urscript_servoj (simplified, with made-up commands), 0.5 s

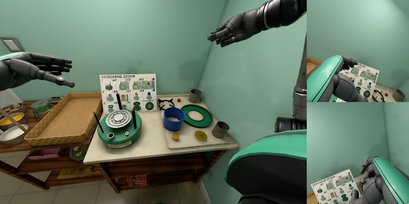R joints 28 64 34 124 71 -94 85, 419 -374 540, 60 59 -55, 70 -72 0, 29, tips 16 17 107, 16 77 107, 6 44 74, -10 40 66, -22 39 59. L joints 37 27 -6 131 54 -75 69, 470 77 460, 20 -88 -43, -97 -13 -19, 96, tips 15 12 123, 21 -106 124, 4 -106 125, -13 -107 122, -28 -104 102. Torso joints 311. Base. Head -23 35. Camera 108 -34 580, 72 -33 -61, -40 -92 2
right: servoj([0.4951, 1.1111, 0.5952, 2.1644, 1.2373, -1.6423, 1.4875])
right: rq_move(179)
right: set_thumb([0.016, 0.017, 0.107])
right: set_index([0.016, 0.077, 0.107])
right: set_middle([0.006, 0.044, 0.074])
right: set_ring([-0.010, 0.040, 0.066])
right: set_little([-0.022, 0.039, 0.059])
left: servoj([0.6508, 0.4677, -0.0978, 2.2815, 0.9376, -1.3033, 1.2067])
left: rq_move(0)
left: set_thumb([0.015, 0.012, 0.123])
left: set_index([0.021, -0.106, 0.124])
left: set_middle([0.004, -0.106, 0.125])
left: set_ring([-0.013, -0.107, 0.122])
left: set_little([-0.028, -0.104, 0.102])
set_torso([0.311])
set_base([0.000, 0.000, 0.0000])
set_head([-0.4088, 0.6022])

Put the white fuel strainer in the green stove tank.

right: servoj([0.4957, 1.1092, 0.6041, 2.1688, 1.2413, -1.6494, 1.4876])
right: set_thumb([0.016, 0.016, 0.106])
right: set_index([0.015, 0.077, 0.107])
left: servoj([0.6502, 0.4691, -0.0940, 2.2893, 0.9402, -1.3071, 1.2099])
set_base([0.073, -0.022, -0.0172])
